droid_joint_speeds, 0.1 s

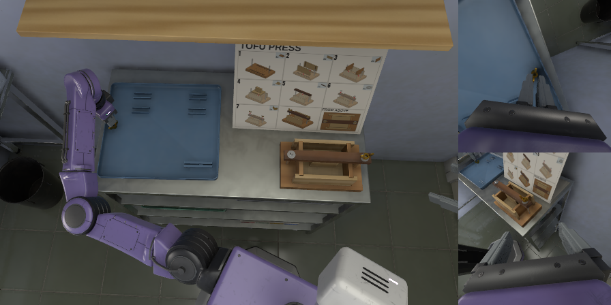R joints 137 74 55 105 121 74 -73, 506 -238 208, 22 73 -64, 96 -29 0, 94. L joints 130 105 67 78 30 130 95, 318 705 55, 0 0 -100, 19 98 0, 12. Torso joints 669. Base. Camera 64 145 1048, 31 16 -94, 44 -90 -1

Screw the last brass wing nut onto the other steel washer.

[0.00, 0.00, 0.00, 0.00, 0.00, 0.00, 0.00, 0.00, 0.10, 0.07, -0.25, 0.02, 0.14, -0.27, 0.17, 0.87, 0.000, 0.000, 0.000, 0.00]
